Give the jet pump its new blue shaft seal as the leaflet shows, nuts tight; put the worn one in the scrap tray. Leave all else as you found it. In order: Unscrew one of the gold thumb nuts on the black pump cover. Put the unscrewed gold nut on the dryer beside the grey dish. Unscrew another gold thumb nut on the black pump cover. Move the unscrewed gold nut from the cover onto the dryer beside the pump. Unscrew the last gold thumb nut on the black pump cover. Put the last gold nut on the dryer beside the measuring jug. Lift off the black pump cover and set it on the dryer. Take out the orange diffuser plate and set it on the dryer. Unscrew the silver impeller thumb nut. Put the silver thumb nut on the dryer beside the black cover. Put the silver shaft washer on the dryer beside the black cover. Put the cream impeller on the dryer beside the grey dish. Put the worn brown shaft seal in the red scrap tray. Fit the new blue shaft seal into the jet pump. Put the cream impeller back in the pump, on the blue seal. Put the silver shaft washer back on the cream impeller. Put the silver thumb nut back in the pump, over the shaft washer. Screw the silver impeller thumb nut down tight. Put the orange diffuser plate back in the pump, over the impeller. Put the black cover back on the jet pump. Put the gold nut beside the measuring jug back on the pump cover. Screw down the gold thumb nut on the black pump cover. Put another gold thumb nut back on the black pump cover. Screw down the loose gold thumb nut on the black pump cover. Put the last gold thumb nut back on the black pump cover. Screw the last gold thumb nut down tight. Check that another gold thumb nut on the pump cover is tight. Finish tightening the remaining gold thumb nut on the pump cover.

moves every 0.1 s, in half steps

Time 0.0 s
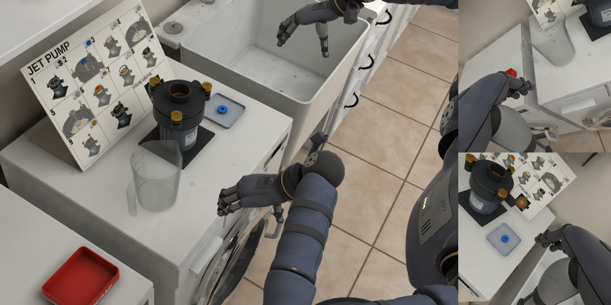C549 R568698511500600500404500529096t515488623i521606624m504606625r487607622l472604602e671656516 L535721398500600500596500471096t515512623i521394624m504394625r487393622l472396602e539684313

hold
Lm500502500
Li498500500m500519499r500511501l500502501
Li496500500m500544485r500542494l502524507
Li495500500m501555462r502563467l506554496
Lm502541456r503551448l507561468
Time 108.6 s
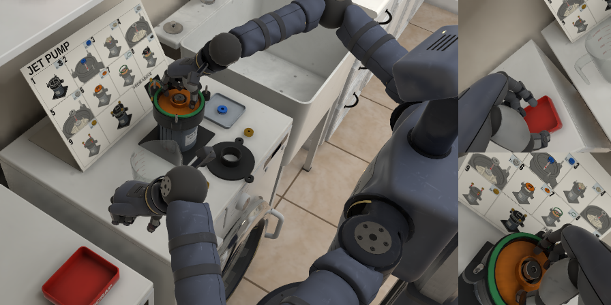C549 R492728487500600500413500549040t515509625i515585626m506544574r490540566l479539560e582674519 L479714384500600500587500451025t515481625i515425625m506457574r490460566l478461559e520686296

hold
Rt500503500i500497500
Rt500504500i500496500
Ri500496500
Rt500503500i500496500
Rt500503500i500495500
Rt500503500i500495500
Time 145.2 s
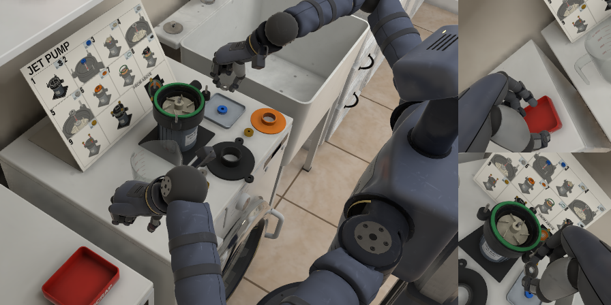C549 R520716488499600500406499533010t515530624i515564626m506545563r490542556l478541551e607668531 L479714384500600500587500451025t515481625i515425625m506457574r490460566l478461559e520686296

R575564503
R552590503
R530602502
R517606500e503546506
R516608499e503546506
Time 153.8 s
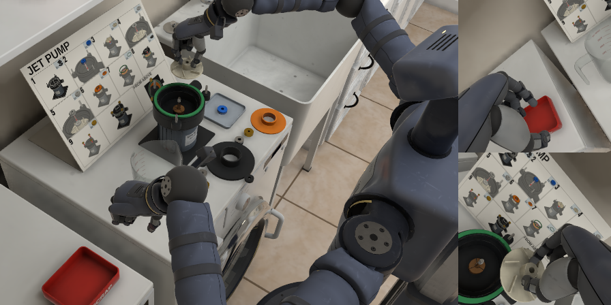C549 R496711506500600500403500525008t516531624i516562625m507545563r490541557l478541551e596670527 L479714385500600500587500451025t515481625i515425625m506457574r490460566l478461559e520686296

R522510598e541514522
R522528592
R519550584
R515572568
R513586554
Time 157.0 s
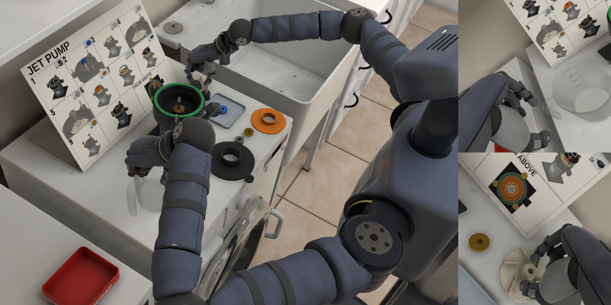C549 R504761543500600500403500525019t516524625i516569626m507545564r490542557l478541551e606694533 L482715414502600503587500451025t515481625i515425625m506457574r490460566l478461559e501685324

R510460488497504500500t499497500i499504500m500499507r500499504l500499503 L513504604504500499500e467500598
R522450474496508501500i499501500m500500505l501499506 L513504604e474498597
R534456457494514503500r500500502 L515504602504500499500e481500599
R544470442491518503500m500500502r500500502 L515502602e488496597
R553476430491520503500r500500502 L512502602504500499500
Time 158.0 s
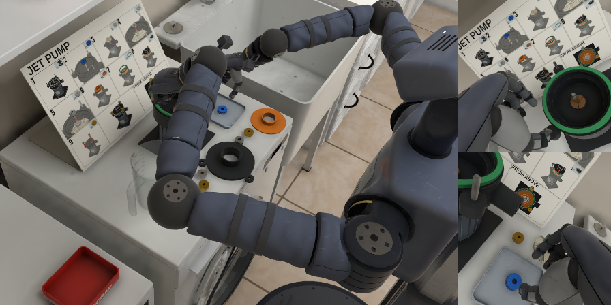C549 R522748519494599491412499548025t515519625i515575626m507543574r490541565l479539559e623688537 L489717470506600508587499451025t515481625i515425625m506457574r490460566l478461559e497684377

R503538494 L509504582503500500500
R500522497 L507502560503500500500
L503500533
R500502497 L501500516503500500500
L500500506
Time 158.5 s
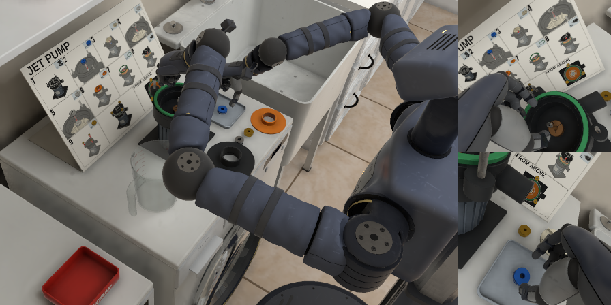C549 R523754518494599489413500549025t515519625i515575626m507543574r490541566l479539559e622690537 L491718487506599510587499451025t515481625i515425625m506457574r490460566l478461559e501684390

R500500500
hold
hold
hold
hold
hold
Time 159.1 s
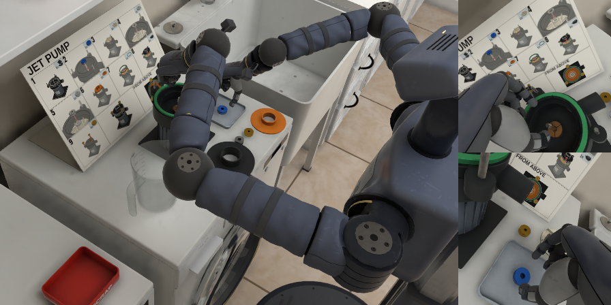C549 R522754518494599489413500549025t515519625i515575626m507543574r490541566l479539559e622690537 L491718487506599510587500451025t515481625i515425625m506457574r490460566l478461559e501684390

L503518500
L504538499e497514494
L503550497
L501552499
L500554500
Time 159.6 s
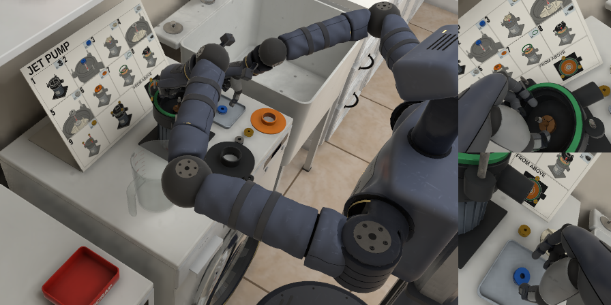C549 R522754518494599489413500549025t515519625i515575626m507543574r490541566l479539559e622690537 L492729487506599510587500451025t515481625i515425625m506457574r490460566l478461559e501688390

L500548500
L500538500
L500526500
L500514500
hold
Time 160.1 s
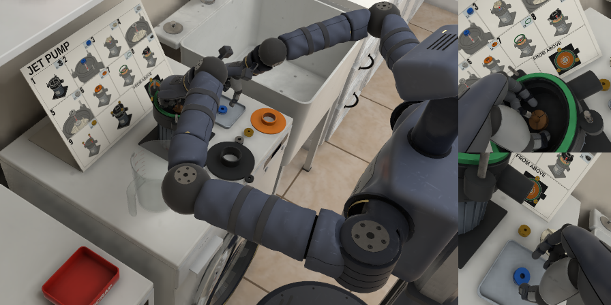C549 R522754518494599489413500549025t515519625i515575626m507543574r490541566l479539559e622690537 L492736487506599510587500451025t515481625i515425625m506457574r490460566l478461559e501694389

hold
Lt500495500i500504500
Li500505500
Lt500494500i500505500
Lt500495500i500505500
Lt500495500i500505500
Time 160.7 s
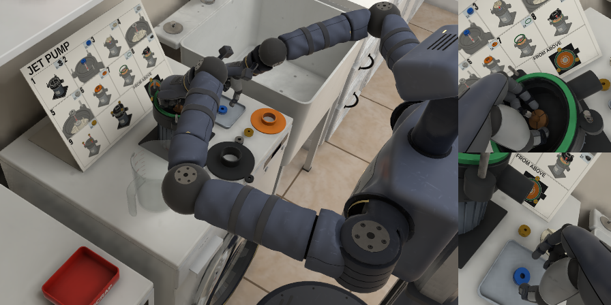C549 R523754518494599489413500549025t515519625i515575626m507543574r490541566l479539559e622690537 L492736487506599510587500451016t515475625i515431626m506457574r490460566l478461559e501694389

Lt500495500i500505500
Lt500500499i500505500
Lt500495499i500504499
Lt501489497i501510497m500500498r500500498l501500498
Lt502481495i502515495m500500497r500500497
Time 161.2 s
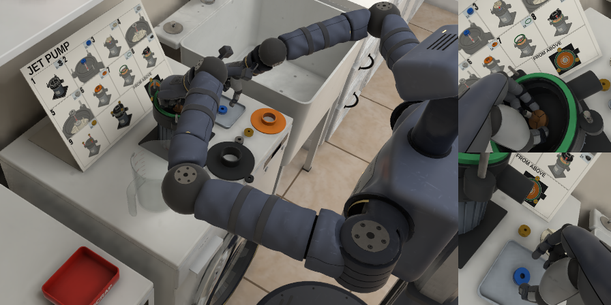C549 R522754518494599489413500549025t515519625i515575626m507543574r490541566l479539559e622690537 L492736487506599510587500451013t515474624i515435625m506457573r490460565l479461558e501694389

Lt502480495i503516495m500500497l501500497
Lt501484496i502513496m500500497r500500497
L499496499t501490498i501508498m500500497r500500497l501500497
L499472499t500492498i500506498m500500497
L500442500m500500497r500500497l500500498e499462501
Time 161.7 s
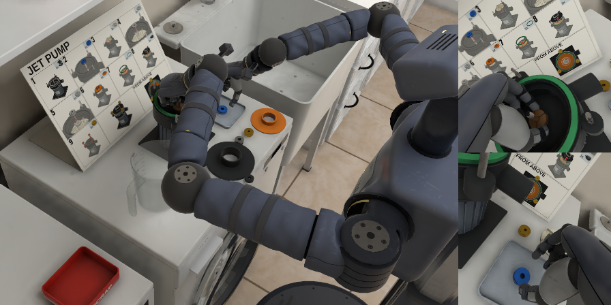C549 R522754518494599489413500549025t515519625i515575626m507543574r490541566l479539559e622690537 L492733487506599510587500451013t515474624i515435625m506456568r490460561l479461555e501693389

L500418500t500491498i501508498m500500497l500500498
L497412494t500488497i501509498m500500497r500499497
L489424471t501490498i501507498m500500497l500499498
L477444444t501492498m500499498
L466470419r500499499l500499499
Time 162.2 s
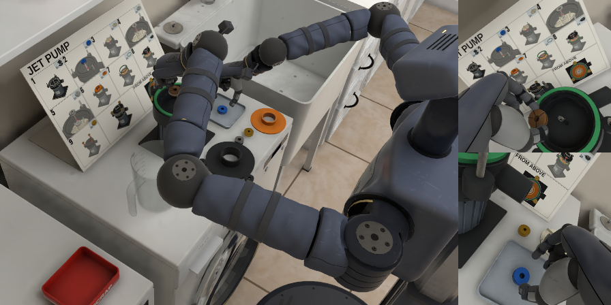C549 R523754518494599489413500549025t515519625i515575626m507543574r490541566l479539559e622690537 L489714479506599510587500451013t515473624i515434625m506456564r490459557l479460552e499683385

L460490403r500498499l500499500e474500406
L460500397t501492498i501509498e478502399
L460500397t501490498i501510498m500500499l500499499
L460498400500502500500t501488497i502512497r499499499
L460500400t500492498i501507498
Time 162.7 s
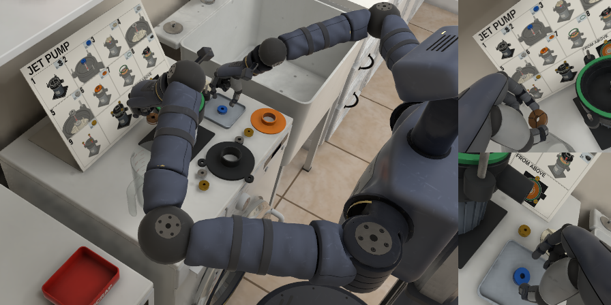C549 R522754518494599489413500549025t515519625i515575626m507543574r490541566l479539559e622690537 L478714452506599511587501450013t515473624i516434625m506456563r490457556l478458551e494684358

L460500400
L458500399e511504407
L458500399l500500501e518502403
L461500399e522504410
L461500399499502499500e527506413
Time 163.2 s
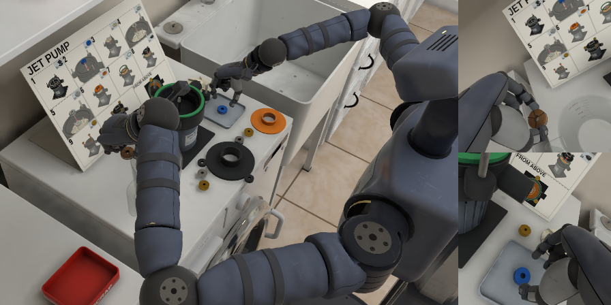C549 R522754518494599489413500549025t515519625i515575626m507543574r490541566l479539559e622690537 L467714425506599511587500450013t515473624i515434625m506456563r490457556l478458551e497686333

L460500400
L460502400
L460508400
L461524404
L464542410
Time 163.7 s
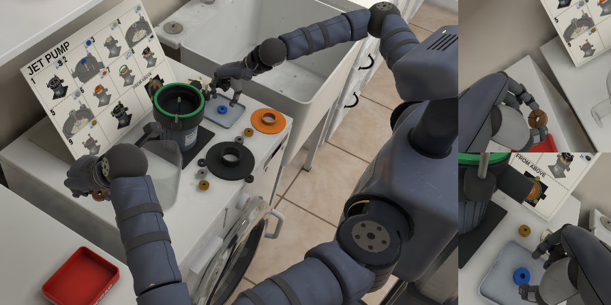C549 R523754518494599489413500549025t515519625i515575626m507543574r490541566l479539559e622690537 L456717399506599510586500449013t515473624i515434625m506456563r490457556l478458552e507689312

L468562420500502500500i501509498l501500500
L471574429t501493499i501508499m500500501
L472580433t501492498i501509498
L473578434t501490498i501511497m500499500
L477564444t501488497i501512496
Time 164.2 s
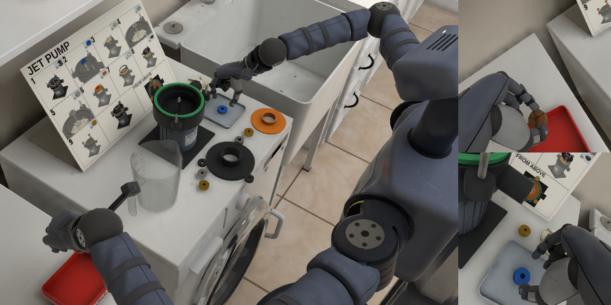C549 R522754518494599489413500549025t515519625i515575626m507543574r490541566l479539559e622690537 L449737380507599510586499448013t515473624i515435625m507455563r490457556l478458551e516692301

L485548459t502486496i502513496
L492528477t502484496i503514496
L495514489t501490498i501509498l500500499
Lt500493499i500507499
Li500507498
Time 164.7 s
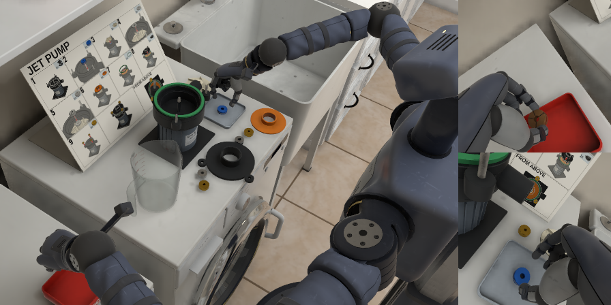C549 R522754518494599489413500549025t515519625i515575626m507543574r490541566l479539559e622690537 L447742376506599510586500448013t515473624i515434625m507455563r490457556l478458551e518693298

L500500500l501500501
Lr500500501
hold
hold
L510516504
L518536510
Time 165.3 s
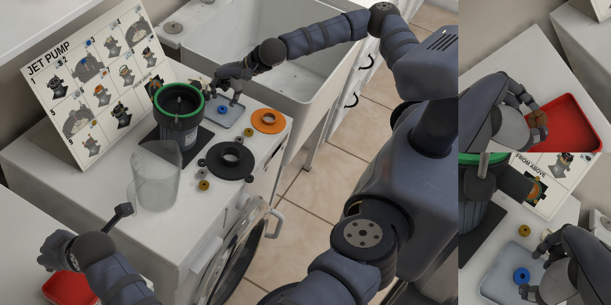C549 R522754518494599489413500549025t515519625i515575626m507543574r490541566l479539559e622690537 L447743376506599510586500449014t515473625i515435625m507455563r490457557l478458552e518693298

L518554510
L515564507e499504501
L510564504
L503556503
L500546500
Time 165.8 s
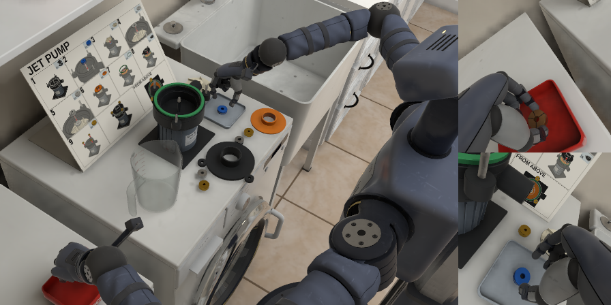C549 R522754518494599489413500549025t515519625i515575626m507543574r490541566l479539559e622690537 L451759378506599510586500448014t515473625i515435625m507455563r490457557l478458552e518696299

L501530499
L501514499
L500504500
hold
hold
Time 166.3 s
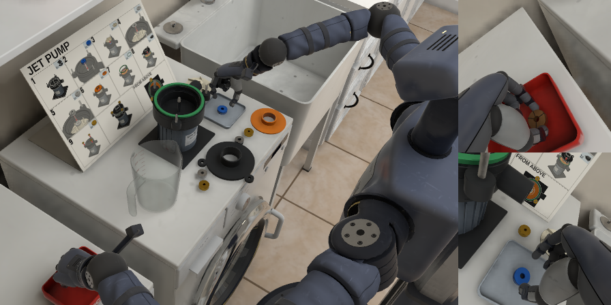C549 R523754518494599489413500549025t515519625i515575626m507543574r490541566l479539559e622690537 L451763378506599510586500448014t515473625i515435625m507455563r490457557l478458552e517697299

R500522500 Lt500496499i500504499
R501542501 L500498500t500499500i500500501
R501544501 Lt500502500i500499500
R500534500 Lt500503500i500498500
R499520499 L500496500t500504500i500497499
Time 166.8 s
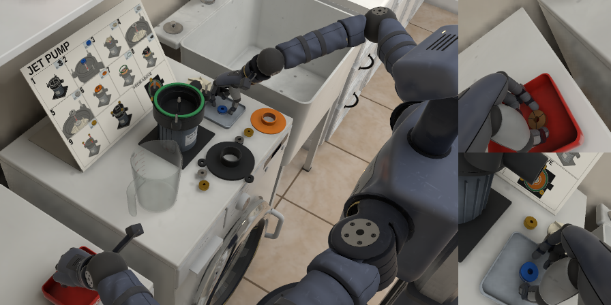C549 R523762518495599489413500549025t515519625i515575626m507543574r490541566l479539559e621694536 L450763378506599510586500448017t515475625i515433625m507455563r490457557l478458552e517697299

L500494500t500507500i500493500m500500502r500500502l500501501
L500486500t500505500m500502507r500502503l500502503
L500476500m500502507r500501503l500501502
L500462500m500501507r500503504l501501505
L503452500m500500505r500502504
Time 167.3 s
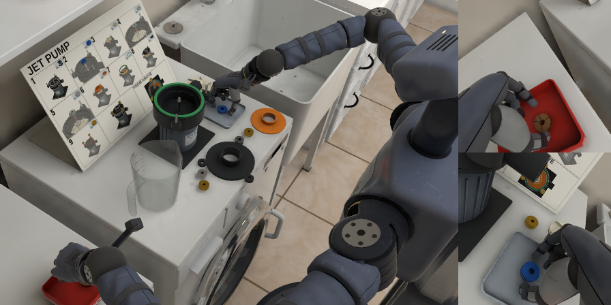C549 R522763518494599489413500549025t515519625i515575626m507543574r490541566l479539559e621694536 L450758378506599510586500449025t514481625i515426625m507457571r490459561l478460555e518696299

L514432503499500501500l501501504
L530418505497500503500r500500502l500500502
L548414510494500503500r500500502l500500502
Ri500500499 L561418514494498503500
L566420517493498504500r500499502
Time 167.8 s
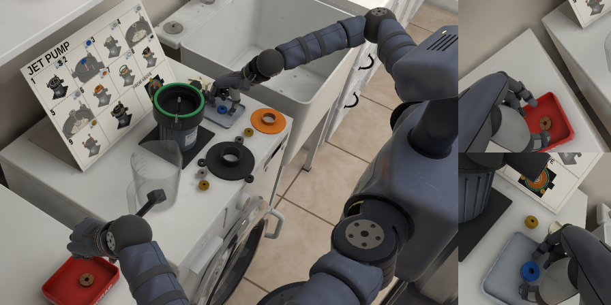C549 R522763518494599489413500549025t515519625i515574625m507543574r490541566l479539559e621694536 L461736380503600507586501449025t514481625i515426625m507457574r490460565l478461560e521691295

L566420514493498504500
L566422514493498501500
Ri500500501 L565424516493498501500
L555434514
L544448511496500501500
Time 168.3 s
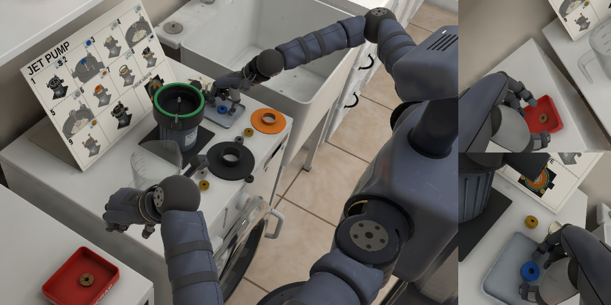C549 R522763518494599489413500549025t515519625i515575626m507543574r490541566l479539559e621694536 L477716383500600501587501451025t514481625i515426625m507457574r490460566l478461560e522688295

L525470506
hold
hold
hold
Rt500506500i500494500
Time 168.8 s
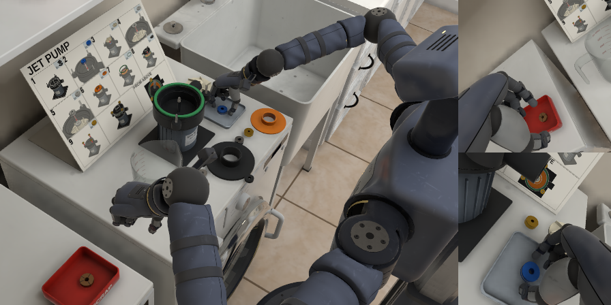C549 R522763518494599489413500549025t515519625i515575626m507543574r490541566l479539559e621694536 L479714384500600500587500451025t514481625i515426625m507457574r490460566l478461560e520687296

hold
Ri500493500
Rt500505500i500493500
Rt500505500i500493500
Rt500501499i500497499
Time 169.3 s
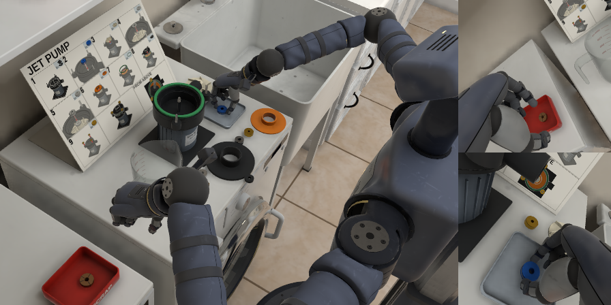C549 R522763518494599489413500549015t515525625i515567626m507543574r490541566l479539559e621694536 L479714384500600500587500451025t514481625i515426625m507457574r490460566l478461560e520687296

Rt500507498i501491497r500500499l500500499
Rt501514496i502485495m500500497r500500497l500500498
Rt502519495i503483495l501500497
Rm500500497r500500497
Rm500500497r500500497l501501497
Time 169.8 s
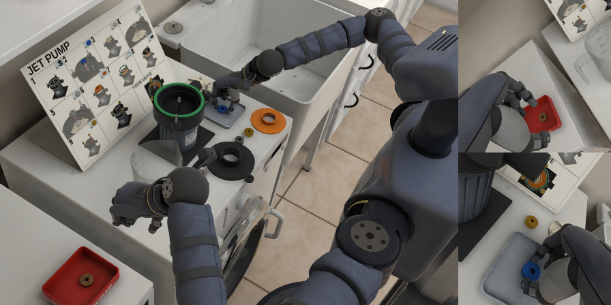C549 R522763518494599489413500549013t515526624i516565625m507544571r490541563l479539557e621694536 L479714384500600500587500451025t514481625i515426625m507457574r490460566l478461560e520687296

Rm500500497
R500488500t501512497i501488497m500500497r500500497l500500498
R500468500t500507498i500493498m500500497l500500498
R500440500m500500497r500501497l500500498
R497414497i501492498m500500497l500501498e508464503
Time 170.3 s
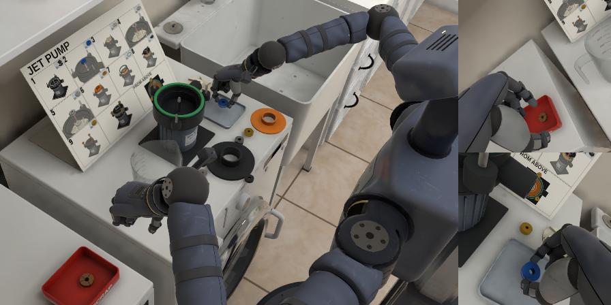C549 R522755518494599489413500549014t515526624i515566625m507544566r490541558l479540553e622692536 L479714384500600500587500451025t514481625i515426625m507457574r490460566l478461560e520687296

R493398493t501508499m500501498e503456500 Le501498499
R490394490500500500500e497456500 Le500502500
R489394486r499501499l500501499e489460497
R486392486e485460495
R477404475e470460492
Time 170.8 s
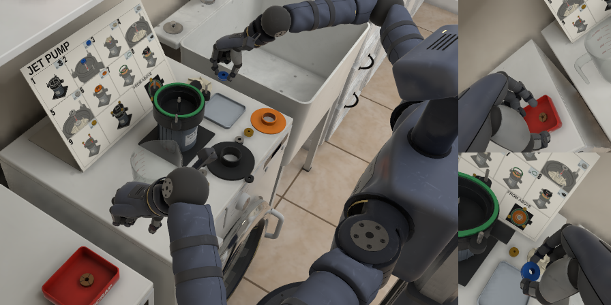C549 R519726515494599489413500549014t515526625i515566625m507545564r490542557l478541551e621681536 L479714384500600500587500451025t514481625i515426625m507457574r490460566l478461560e520687296

R460420458e448460486
R442444442 Le501494499
R429472432
R425494425
R425504425
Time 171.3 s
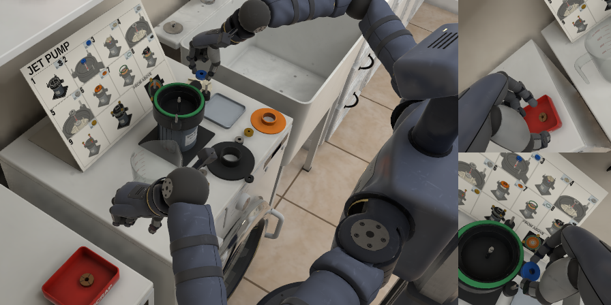C549 R503717498495599489413501549014t515526625i515566625m507545564r490542557l478541551e601673530 L479714384500600500587500451025t514481625i515426625m507457574r490460566l478461560e521687296

R434500433
R448498445
R465500464t500509498i501491498m500500499r500501500
R482500481
R493500493r500501499
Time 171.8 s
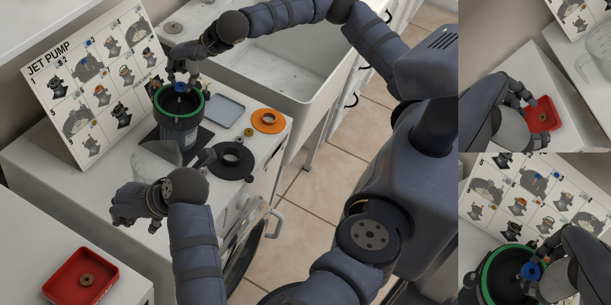C549 R492717487494599489413500549014t515526624i515565625m507545563r490543557l478541551e586673522 L479714384500600500587500451025t514481625i515426625m507457574r490460566l478461560e521687296

hold
R500500500
R500500500
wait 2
R500514500t501511497i502489497
R499528499t501516495i503484495
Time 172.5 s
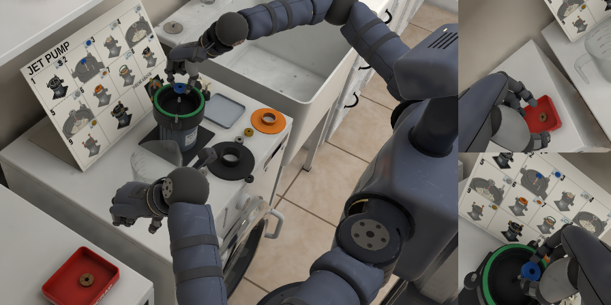C549 R492719487494599489413500549014t515526624i515565625m507545563r490543556l478541551e586673522 L479714384500600500587500451025t514481625i515426625m507457574r490460566l478461560e521687296

R499532499t501517495i503483495e500508500
R500528497t501516496i502484495
R501524499
R500520500
R501524501
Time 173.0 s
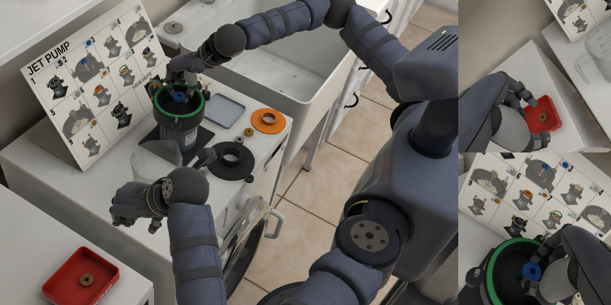C549 R492726487494599489413500549013t515527624i515565625m507545563r490543556l478541551e586676522 L479714384500600500587500451025t514481625i515426625m507457574r490460566l478461560e520687296

R500532500
R500538500
R500540500t502517495i503483494
R501536501t502516496i503484496
R501526501
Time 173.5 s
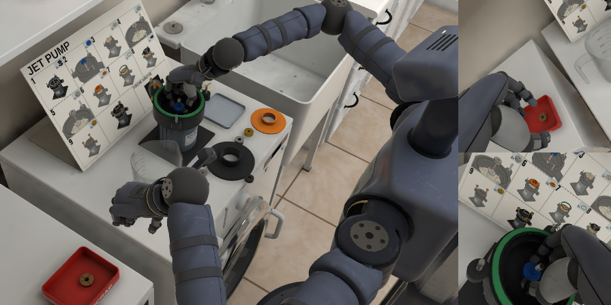C549 R492735487494599489413500549013t515527624i516565626m507545563r490543556l478541551e585681522 L479714384500600500587500451025t514481625i515426625m507457574r490460566l478461560e520687296

R500514500
R500504500
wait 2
Rt501508498i501492498
Rt500499500i500499500
Rt500498500i500501500
Rt500498500i500503500
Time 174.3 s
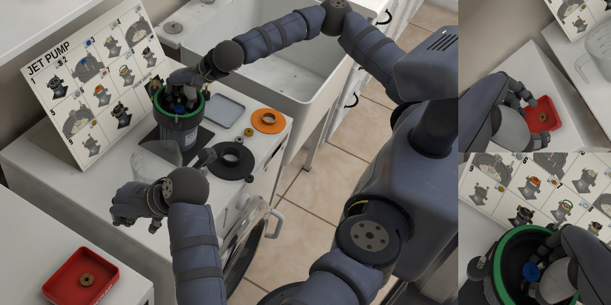C549 R492736487494599489413500549016t515524624i516566626m507545563r490543556l478541551e585682522 L479714384500600500587500451025t514481625i515426625m507457574r490460566l478461560e520687296

Rt500497500i500504500
Rt500493500i500510500m500499503r500499502l500499502
Rt500494500i499510499m500500506r500500504l501497503
Rt500497500i499509499m499499507r500499504l500498505
Ri499502499m499500506r500498506
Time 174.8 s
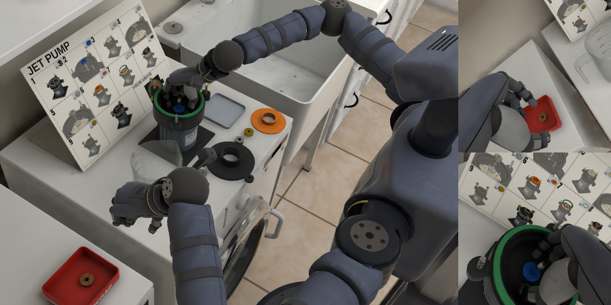C549 R492736487494599489413500549028t515518624i515578625m506544570r490542560l478539555e585682522 L479714384500600500587500451025t514481625i515426625m507457574r490460566l478461560e520687296

Ri500498500m499500505r500498505l500500502
Rr500500503l501500502
Rt501508499i501494500r500500502l501500503
Rt501517497i501486498m500500498r500500499l501501500
Rt500499500i499500500m500500501r500500501l500500502
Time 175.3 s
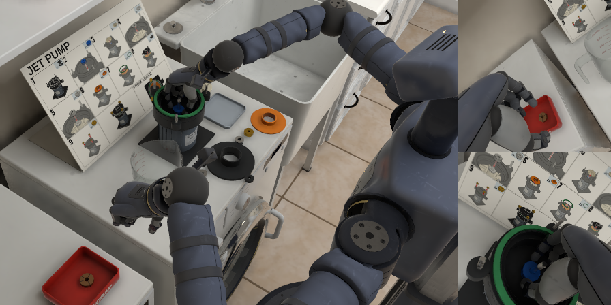C549 R492736487494599489413500549014t515527623i516568624m506544572r490541564l479539558e585682522 L479714384500600500587500451025t514481625i515426625m507457574r490460566l478461560e520687296

R500484500r500500502
R500458500t500491501i499507501r500500502l500500502e501476499
R500434500t500496500e503462497
R501420499t500499500i500501500e506458497
R504422513500498500500e513464502 Le501492499
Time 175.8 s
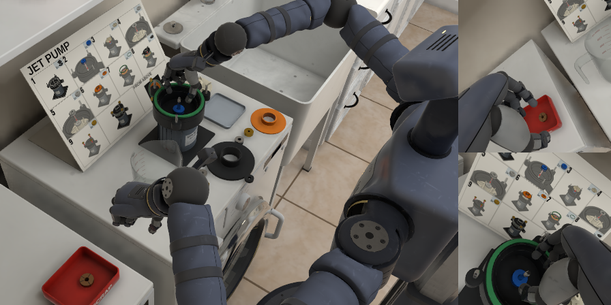C549 R492722487494599489413500549026t515518624i515575625m506544574r490541566l478539560e586676522 L479714384500600500587500451025t514481625i515426625m507457574r490460566l478461560e520688296

R509434538503494500500
R514456567504492499500
R519480587504490499500
R522498598503490497500
R523502602503490497500e550510527
